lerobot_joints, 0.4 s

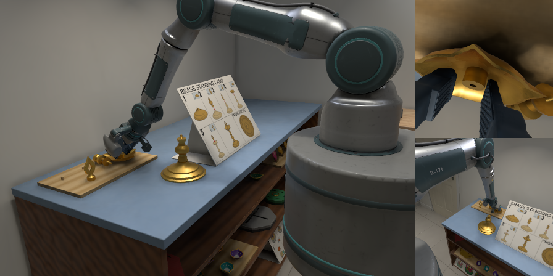R joints -6 67 81 1 -15 -1, 830 86 38, 72 7 -69, -11 99 -1, 32. Torso joints 259. Base. Camera -176 711 439, 64 -71 -30, -75 -66 -3
{"j1.pos": -6.2, "j2.pos": 66.9, "j3.pos": 81.0, "j4.pos": 1.4, "j5.pos": -14.6, "j6.pos": -1.4, "grip.pos": 36, "t1.pos": 258.7, "forward.pos": 0.0, "left.pos": 0.0, "turn_left.pos": 0.0}

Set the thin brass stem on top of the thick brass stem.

{"j1.pos": -6.0, "j2.pos": 66.9, "j3.pos": 80.8, "j4.pos": -0.6, "j5.pos": -14.3, "j6.pos": 0.0, "grip.pos": 2, "t1.pos": 258.7, "forward.pos": 0.0, "left.pos": 0.1, "turn_left.pos": 0.0}
